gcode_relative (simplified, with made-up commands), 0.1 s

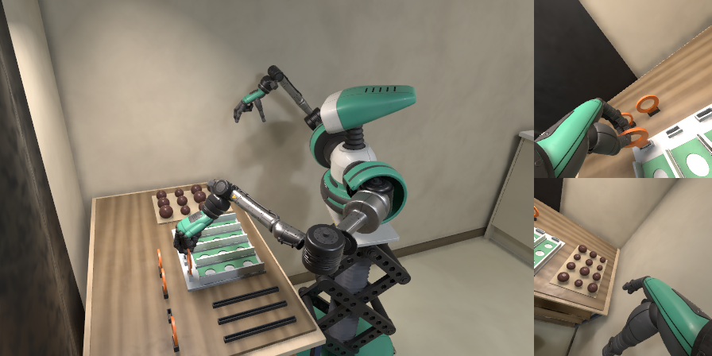R 366 -418 1191, 0 0 -100, 100 0 0, 96, tips 15 -12 123, 23 106 124, 6 106 125, -10 40 67, -21 39 60. L 601 203 988, 9 3 -100, -95 -29 -9, 1, tips 15 -39 125, 23 -54 126, 7 -56 125, -10 -42 56, -22 -41 51. Base. Camera 501 1096 1681, -13 -88 -45, -99 12 4

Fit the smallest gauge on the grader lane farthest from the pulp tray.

T2 G91 G1 X0.1 Y-0.1 Z-2.5 A0.0 B0.0 C0.0 S0.0
